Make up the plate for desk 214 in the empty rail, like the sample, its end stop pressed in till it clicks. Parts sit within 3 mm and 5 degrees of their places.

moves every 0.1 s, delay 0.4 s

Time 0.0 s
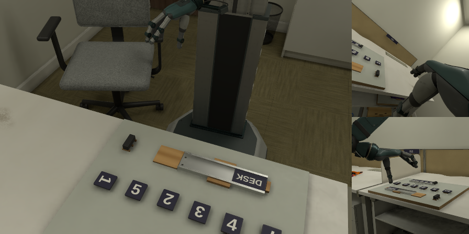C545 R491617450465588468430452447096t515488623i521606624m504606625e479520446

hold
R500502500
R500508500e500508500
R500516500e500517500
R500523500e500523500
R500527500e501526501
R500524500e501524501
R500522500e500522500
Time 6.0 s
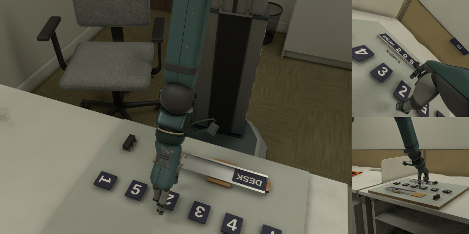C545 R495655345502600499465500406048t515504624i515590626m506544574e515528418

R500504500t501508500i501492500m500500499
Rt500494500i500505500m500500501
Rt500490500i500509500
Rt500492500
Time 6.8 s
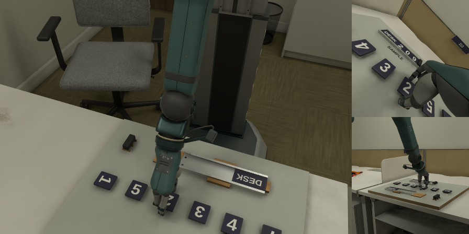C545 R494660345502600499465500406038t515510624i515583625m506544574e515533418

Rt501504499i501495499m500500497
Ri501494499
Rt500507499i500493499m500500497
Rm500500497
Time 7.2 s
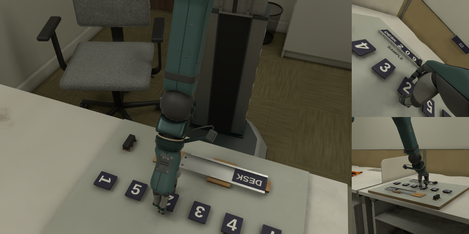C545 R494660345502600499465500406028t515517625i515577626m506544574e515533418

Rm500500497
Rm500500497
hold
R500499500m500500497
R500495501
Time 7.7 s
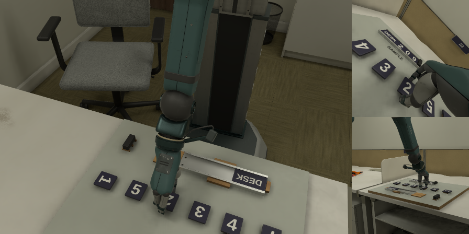C545 R494660345502600499465500406027t515518624i515576625m506544569e515533418

R500490504
R501486512
R502485522501500500500
R504489536501500501500
R505494546501500502500
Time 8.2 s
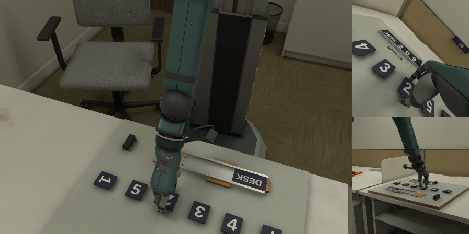C545 R494659346502600499465499406027t515518624i515576625m506544566e515530418

R505499550
R504502548501500502500
R503506539
R503510527501500501500
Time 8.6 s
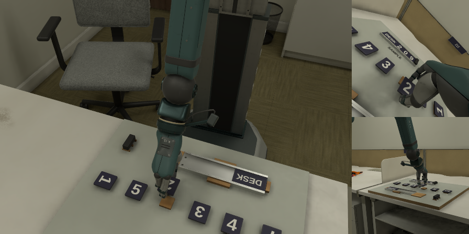C545 R496654360500600499465499406027t515518624i515576625m506544565e514519418

R503513515
R502512506501500500500
R502507501
R502503500
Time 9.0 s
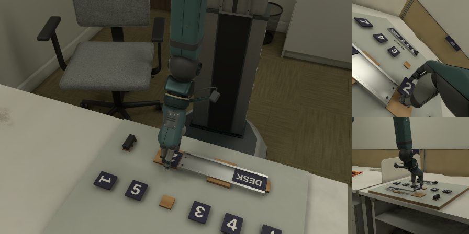C545 R497655376498600500464499407027t515518624i515576625m506544565e511517420

hold
hold
R500500500500500500500m500501499
Rt500503500i501497500
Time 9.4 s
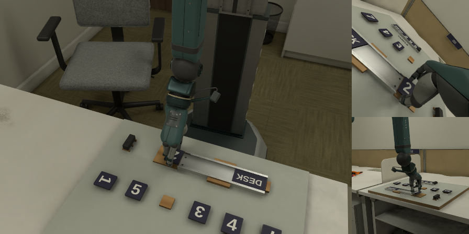C545 R498659378498600501465500406027t515518624i515576625m506544565e511520419

Rt500499500i500501500m500499500
Rt500498500i500502500m500499501
R500500500500499500500t500496500i500504500
Rt500488500i500512500m500500503
R500500500499501500500t500488500i500512500m500500505
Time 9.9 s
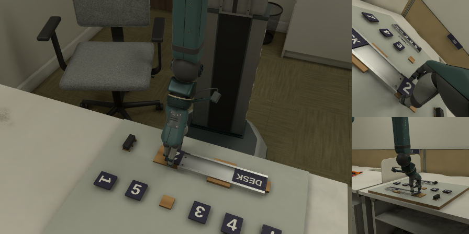C545 R498659378498600501465500406028t515517624i515576625m506544565e511520419

R498498500497501501500m500500506
R495495501494501502500m500500505
R491492501489502505500m500500504
R488489502484503506500
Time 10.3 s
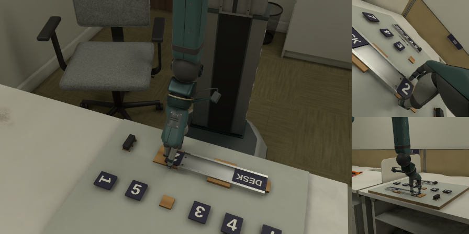C545 R498659378498600500465499406043t515507624i515587625m506543568e511520419

R486489502482503507500
R486490501481503508500
R487493499481503509500
R488495497481502509500
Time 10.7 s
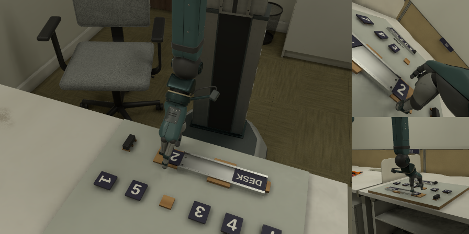C545 R495656378492599485463483409048t515503624i515590625m506543574e509521420

R490498495483502507500
R493502495487501505500
R496504496492501503500
R498504497497500502500
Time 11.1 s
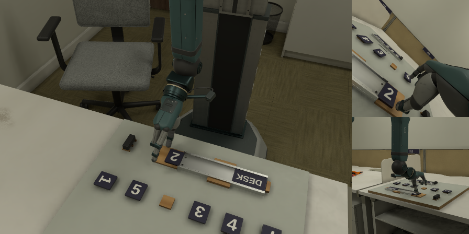C545 R489652376479589460463455419048t515503624i515590625m506543574e506529422

R499502498499500501500
hold
hold
R503501499500499500500
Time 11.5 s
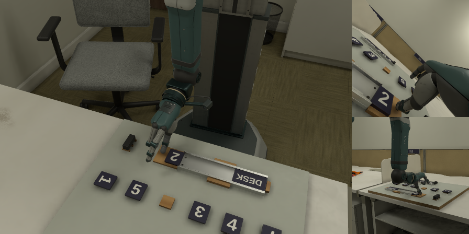C545 R486653374474582449465443426048t515503624i515590625m506543574e506537423

R507501497500498500500
R512501495500497500500
R516501494500496500500
R518501493500496500500t502499500
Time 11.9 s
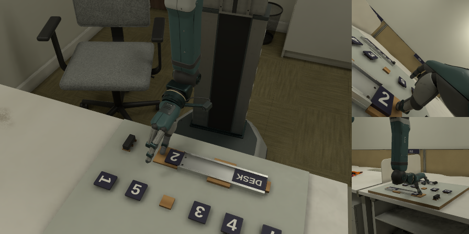C545 R487653374474582449465443426048t514504624i515590625m506543574e507538423

R517500493500496500500t502498500
R518500493500496500500t503497500
R517500493500496500500
R515501494500497500500
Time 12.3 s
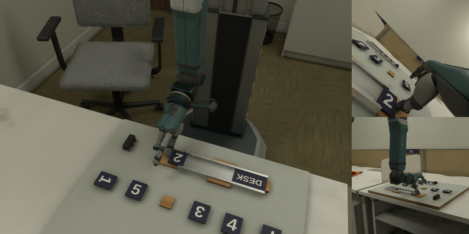C545 R493653372476582448469443424047t513505624i515590625m506543574e510538421

R511501496499498500500
R506501498
hold
R500500499500500499500t502497500
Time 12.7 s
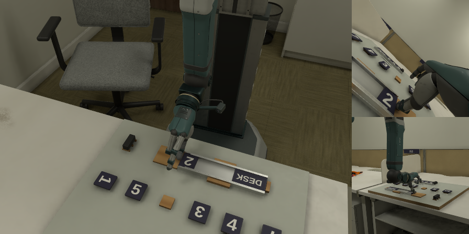C545 R500653369479582447473443422048t515504624i515590625m506543574e515538419

hold
R500501500500500500500
R500500501t502498500
R499498501
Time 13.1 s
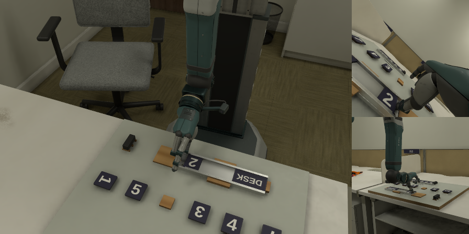C545 R502653368480582446474443422048t515504624i515590625m506543574e516538419

R496494500500501500500
R491492499502501500500t499500500
R486491497505502500500t498501500
R478492495508503500500t498502500
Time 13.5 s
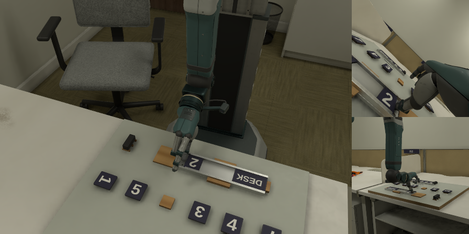C545 R502653368480582446474443422050t517502624i515590625m506543574e515537419

R470495493511503500500
R463500491514504499500
R458503489516503499500
R456504489517503498500
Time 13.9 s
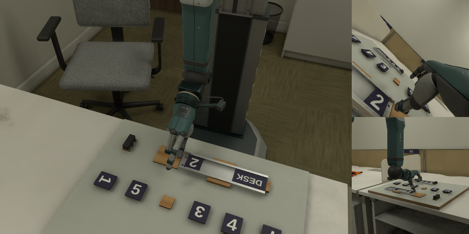C545 R496650367479585452472448419049t516502624i515590625m506543574e512531419

R456505489517502498500
R456506490517502497500
R457506491517501496500
R461506492515501496500
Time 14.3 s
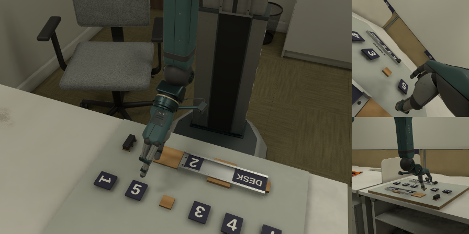C545 R479651363478594474467468411048t515503624i515590625m506543574e505524422

R468505494511500497500
R478504496508500498500
R485502498505500498500
R493501499
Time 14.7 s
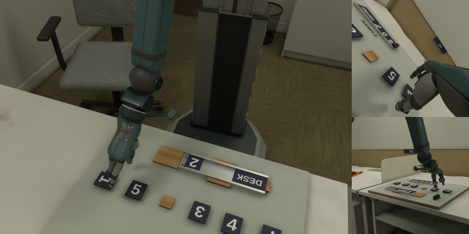C545 R461654360483598497464491407048t515503624i515590625m506543574e499527425

hold
hold
R499500500500500500500
hold
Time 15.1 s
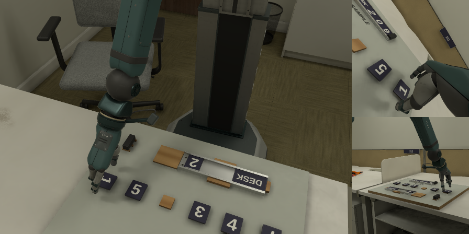C545 R455655359485599506464500407048t515503624i515590625m506543574e497531427

hold
R501505501t500505500i500495500
R501511501
R500514500i500495500
R500512500
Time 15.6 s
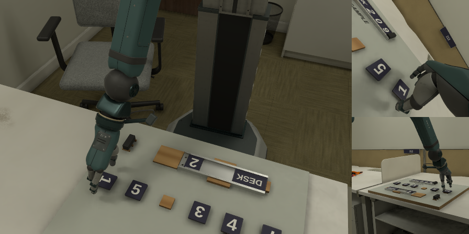C545 R454655359485599506464500407048t515503624i515590625m506543574e497531427

R500507500t500506500i500494500m500500498
Rt500501500i500498500m500501500
Rt500505500i500495500m500500499
Rt500499500i500502500m500500501
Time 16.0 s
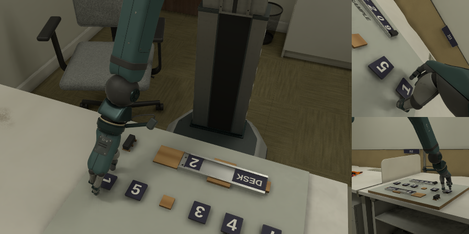C545 R455660359485599506464500407041t515508624i515584625m506543574e497536427

Rt500504500i500494500
Rt500511500i500488500
hold
Rt500509500i500494500
Rt500499500
Rt500503499i501493499m500500499
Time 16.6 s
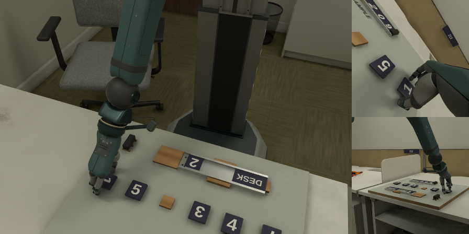C545 R454660359485599506464500407034t515513624i515579625m506544574e497537427

R500501500500501499500t500504499i501492499m500500497
R499500501499504497500t501507499i501491499
R499500501497509494500m500500497
R498500501494517490500t501507499m500500497
R496500502491523486500i501492498m500500497
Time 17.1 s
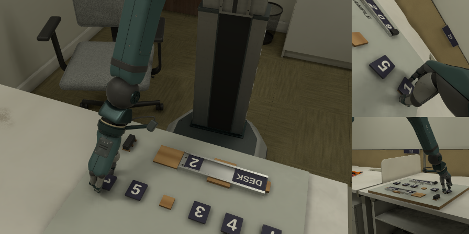C545 R454660359485599506464500407024t515519624i515572626m506543573e497537427

R496501503488527485500m500500497
R497501504486528485500
R498501504483528485500m500500497
R498501504481528486500
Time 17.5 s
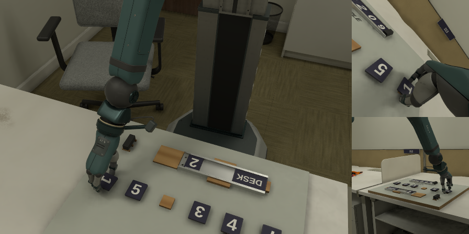C545 R454660359497600501447499415024t515519624i515571626m506544569e496537428

R499502505478526488500
R499503505476524489500
R500505504474522491500t506508499i501494499m500501499
R500506503474518492500
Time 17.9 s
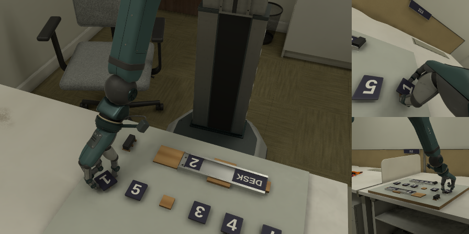C545 R454660359515596476417499444024t513518624i515571625m506544566e495537429

R499506502479513495500t505508500i501493499
R498504502486508497500t499508499
R499501502492504499500
Rt497508499
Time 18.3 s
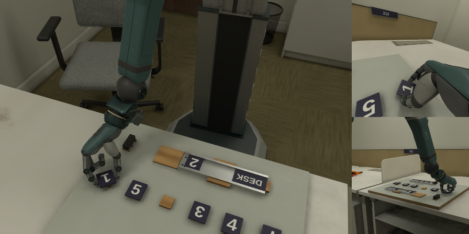C545 R454660361515578439403500475025t513518624i515570625m506544564e494542431

hold
Rm500500501
Rt498506499i500495499
Rt499502500i500498500m500499500
